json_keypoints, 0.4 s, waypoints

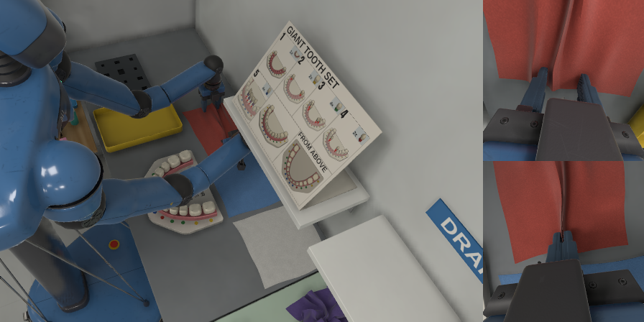R 601 154 20, -1 57 -82, 100 2 0, 4. L 605 365 14, 0 0 -100, -100 -1 0, 47. Base. Camera 163 -695 1252, 30 50 -81, 92 -38 10
{"right": {"points": [603.0, 84.8, 117.9, 589.5, 153.5, 19.7, 613.4, 154.0, 19.7]}, "left": {"points": [605.1, 365.1, 133.7, 571.1, 364.8, 13.8, 638.5, 365.7, 13.6]}, "base": [0.0, 0.0, 0.000]}

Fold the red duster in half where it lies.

{"right": {"points": [603.8, 84.7, 115.8, 589.3, 153.1, 17.4, 615.2, 153.6, 17.3]}, "left": {"points": [606.2, 364.7, 131.3, 573.9, 364.8, 11.6, 636.0, 365.7, 11.0]}, "base": [0.1, 0.1, 0.000]}
